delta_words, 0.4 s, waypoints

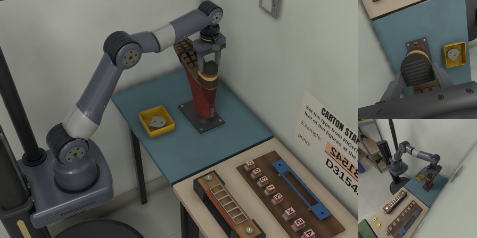R 84 1036 1313, 1 100 0, -87 1 -49, 60. Base. Camera 1342, -2 71 71, 100 3 0

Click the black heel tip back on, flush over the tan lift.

R down 8 away 2 tipaway 0 close 10 B500500500
